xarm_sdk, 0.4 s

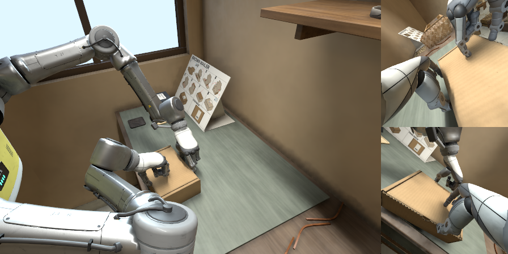R 505 -30 95, 9 1 -100, 99 12 9, 33, tips 13 17 133, 17 85 136, 7 48 70, -11 46 62. L 636 8 62, 0 -7 -100, -11 99 -7, 47, tips 12 -8 134, 16 -95 135, 6 -47 80, -11 -43 71. Base. Camera 417 -584 690, 31 76 -58, 91 -42 -6
right.set_servo_cartesian([505.1, -29.6, 95.5, 174.6, -0.1, 96.9])
right.set_gripper_position(271)
right.move_thumb(13.2, 17.4, 133.4)
right.move_index(16.7, 85.5, 135.6)
right.move_middle(7.1, 47.9, 69.6)
right.move_ring(-10.7, 46.0, 62.0)
left.set_servo_cartesian([636.3, 7.6, 61.9, -176.0, -0.2, -173.4])
left.set_gripper_position(383)
left.move_thumb(11.5, -7.6, 134.1)
left.move_index(16.0, -94.6, 135.2)
left.move_middle(6.2, -46.6, 79.8)
left.move_ring(-10.6, -43.3, 71.1)
base.move(0.0, 0.0, 0.0)

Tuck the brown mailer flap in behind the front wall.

right.set_servo_cartesian([506.0, -30.4, 88.0, 175.1, 0.1, 96.8])
right.set_gripper_position(289)
right.move_thumb(13.6, 18.7, 133.7)
right.move_index(16.6, 84.1, 135.4)
right.move_middle(7.1, 47.2, 72.9)
right.move_ring(-10.7, 44.8, 65.3)
left.set_servo_cartesian([637.1, 7.8, 61.2, -176.0, -0.3, -173.4])
left.set_gripper_position(382)
left.move_thumb(11.6, -8.0, 134.1)
left.move_index(16.9, -94.1, 134.4)
left.move_middle(6.2, -46.6, 79.9)
base.move(0.0, 0.1, 0.0)
